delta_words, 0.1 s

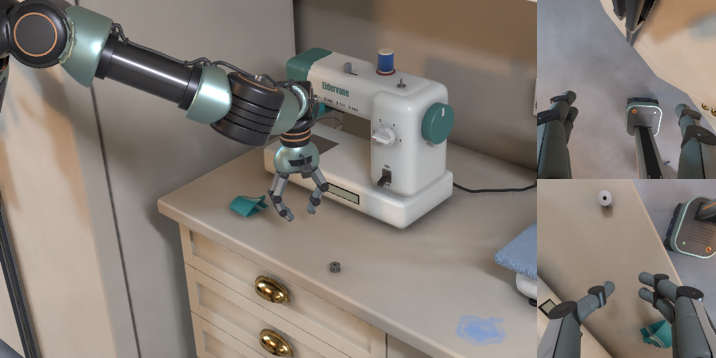R 0 943 1516, 0 100 -6, -96 -2 -29, 31, tips 0 -24 145, 12 24 146, -12 24 146. L -838 841 1837, 0 100 0, 100 0 0, 126, tips 0 75 145, 12 -74 147, -12 -74 147. Camera 1015, -3 50 87, 100 7 0

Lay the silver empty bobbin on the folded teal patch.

R right 20 down 10 near 34 tipnear 2 cw 2 open 5t500497500i500502500m500503500 L away 1 tipaway 0
